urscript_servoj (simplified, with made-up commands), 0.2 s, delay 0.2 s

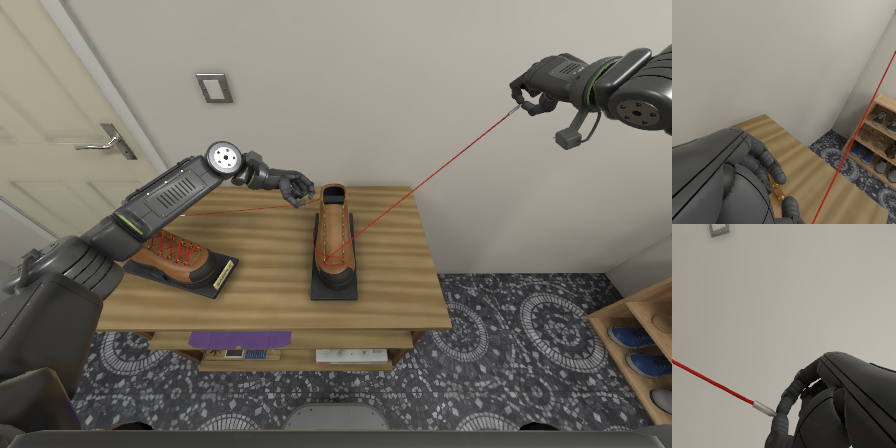R joints 133 74 -122 109 60 -34 14, 598 -344 505, 62 -23 -75, 72 54 43, 0, tips 16 32 90, 17 43 92, 6 37 54, -9 36 48, -18 35 44. L joints 60 39 -60 83 107 -58 19, 546 64 295, -48 -63 -61, -86 49 16, 6, tips 15 -26 91, 15 -53 92, 6 -36 62, -8 -34 55, -17 -33 50. Torso joints 849. Base. Head 0 50. Camera 131 -1 715, 64 0 -77, 0 -100 0
right: servoj([2.3147, 1.2945, -2.1324, 1.9096, 1.0556, -0.5932, 0.2365])
right: rq_move(255)
right: set_thumb([0.016, 0.032, 0.090])
right: set_index([0.017, 0.043, 0.092])
right: set_middle([0.006, 0.037, 0.054])
right: set_ring([-0.009, 0.036, 0.048])
right: set_little([-0.018, 0.035, 0.044])
left: servoj([1.0428, 0.6788, -1.0549, 1.4488, 1.8639, -1.0178, 0.3287])
left: rq_move(235)
left: set_thumb([0.015, -0.026, 0.091])
left: set_index([0.015, -0.053, 0.092])
left: set_middle([0.006, -0.036, 0.062])
left: set_ring([-0.008, -0.034, 0.055])
left: set_little([-0.017, -0.033, 0.050])
set_torso([0.849])
set_base([0.000, 0.000, 0.0000])
set_head([0.0009, 0.8736])

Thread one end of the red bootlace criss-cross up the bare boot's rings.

right: servoj([2.3898, 1.2512, -2.0544, 1.5743, 1.5888, -0.6566, -0.3371])
right: set_thumb([0.016, 0.035, 0.088])
right: set_index([0.016, 0.040, 0.089])
left: servoj([1.0409, 0.5296, -0.9847, 1.2771, 1.9938, -1.0998, 0.1537])
left: rq_move(234)
left: set_index([0.015, -0.052, 0.092])
left: set_middle([0.006, -0.037, 0.062])
left: set_little([-0.017, -0.033, 0.051])
set_base([0.000, 0.000, -0.0001])
set_head([-0.0008, 0.8730])
